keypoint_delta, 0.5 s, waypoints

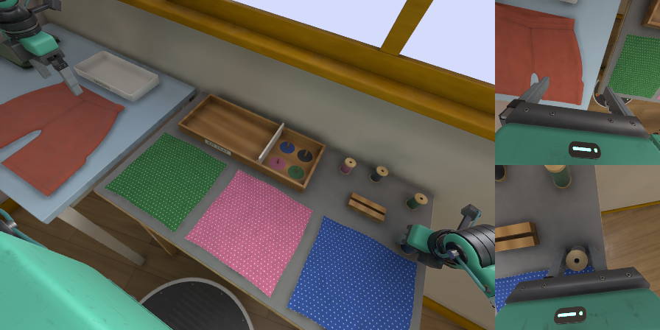R 465 590 161, 15 95 27, 87 0 -50, 44. L -453 390 501, 0 100 0, 86 0 -51, 110. Base. Camera 609, 5 83 56, 100 -6 0

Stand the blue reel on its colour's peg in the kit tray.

R500499499538500479462500523 L500500500 B500500500
